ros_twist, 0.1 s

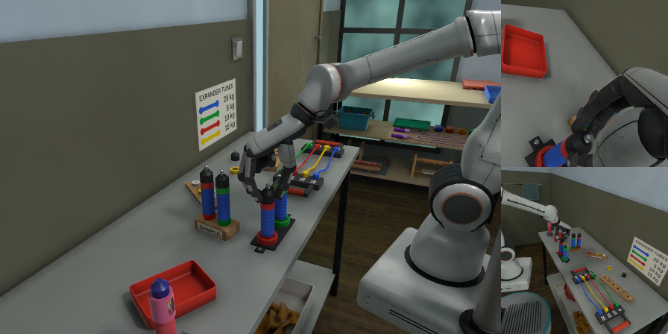R 428 203 142, -1 1 -100, 73 68 0, 26, tips 21 43 176, 34 90 179, 9 91 177, -14 60 79, -31 59 72. Base. Camera -73 828 567, 61 -68 -41, -75 -66 -1

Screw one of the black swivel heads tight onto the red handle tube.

twist: {linear: {x: -0.003, y: 0.000, z: 0.000}, angular: {x: 0.02, y: 0.00, z: -0.73}}
gripper: {position: 0.011}
thumb: {thumb_x: 0.000, thumb_y: 0.000, thumb_z: 0.000}
index: {index_x: 0.000, index_y: 0.000, index_z: 0.000}
middle: {middle_x: 0.000, middle_y: 0.000, middle_z: 0.000}
ring: {ring_x: 0.000, ring_y: 0.000, ring_z: 0.000}
little: {little_x: 0.000, little_y: 0.000, little_z: 0.000}
cmd_vel: {linear: {x: 0.000, y: 0.000}, angular: {z: 0.00}}
